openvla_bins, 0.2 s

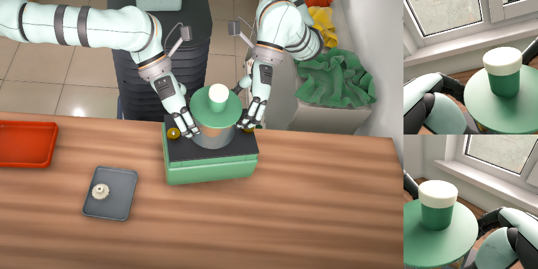R -19 -36 732, 42 42 80, 15 84 -52, 57, tips 11 4 104, 17 75 105, 3 73 105. L 72 -50 748, -54 57 62, -29 -82 50, 56, tips 11 -5 105, 17 -74 106, 3 -73 106. Base. Camera 791, 8 -54 -84

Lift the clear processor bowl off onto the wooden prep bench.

130 115 109 128 128 128 134 129 129 128 128 128 128 128 128 128 130 115 108 128 128 128 100 128 112 126 127 137 127 128 134 127 128 128 128
